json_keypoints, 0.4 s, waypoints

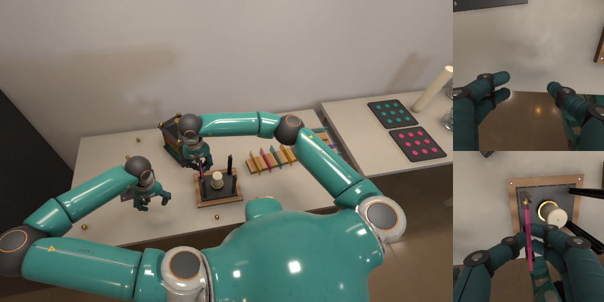R 415 123 175, -1 -9 -100, -9 -99 9, 0, tips 0 -8 145, 12 7 146, -12 7 146. L 340 311 123, 0 1 -100, -9 -100 -1, 46, tips 0 32 145, 12 -31 147, -12 -31 147. Base. Camera -83 189 953, 57 -19 -80, -27 -96 3
{"right": {"points": [416.3, 133.3, 294.3, 416.4, 133.0, 173.9, 414.5, 113.1, 175.6], "thumb": [0.0, -8.2, 144.6], "index": [11.5, 7.3, 146.2], "middle": [-11.5, 7.4, 146.2]}, "left": {"points": [340.0, 310.3, 243.4, 336.9, 278.7, 123.1, 342.6, 344.3, 123.8], "thumb": [0.0, 32.1, 145.3], "index": [11.5, -31.0, 146.9], "middle": [-11.5, -30.7, 146.6]}, "base": [0.0, 0.0, 0.000]}

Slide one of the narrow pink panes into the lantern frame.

{"right": {"points": [417.6, 148.0, 232.4, 416.5, 134.0, 112.8, 414.7, 114.5, 116.7], "thumb": [0.0, 17.4, 129.1], "index": [11.5, -16.6, 133.2], "middle": [-11.5, -16.5, 133.2]}, "left": {"points": [340.0, 310.6, 243.2, 336.8, 278.9, 122.9, 342.6, 344.6, 123.5], "thumb": [0.0, 32.6, 145.3], "index": [11.5, -31.2, 146.9], "middle": [-11.5, -30.8, 146.5]}, "base": [0.0, -0.1, 0.000]}
